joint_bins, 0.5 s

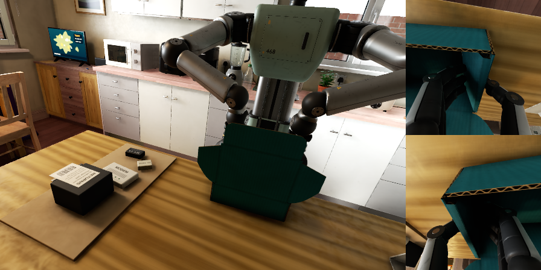R joints 71 26 -104 102 -70 -39 74, 490 -114 854, 30 -8 -95, 1 100 -8, 3, tips 0 -12 142, 23 8 143, 0 9 144, -23 10 144. L joints 79 28 -114 110 -59 -39 80, 474 103 870, 35 -3 -94, -5 100 -5, 26, tips 0 23 145, 23 -21 147, 0 -21 147, -23 -21 147. Torso joints 843. Base. Camera 1094 13 1313, -86 -29 -43, -36 93 9

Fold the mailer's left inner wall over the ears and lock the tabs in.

128 128 128 128 128 128 128 0 128 128 128 128 128 128 128 128 128 128 128 128 126 118 130 115 115 138 135 46 128 127 129 128 129 128 128 128 128 128 128 128 128 128 128 128
